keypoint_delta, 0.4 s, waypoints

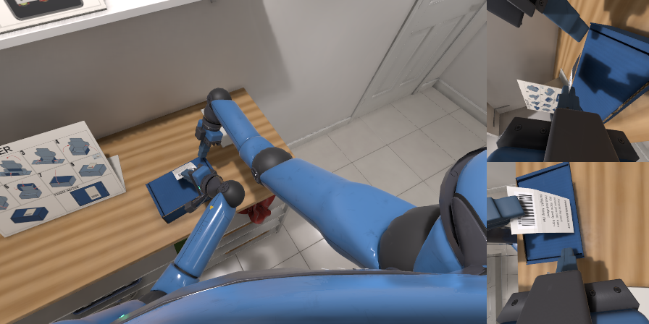R -151 739 484, -34 88 -33, -57 9 82, 0. L -189 703 379, -70 48 53, 28 87 -42, 0. Base. Camera 861, 0 85 52, 100 0 0

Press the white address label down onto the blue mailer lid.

R499500499 L504523493498498499498498499 B500500500
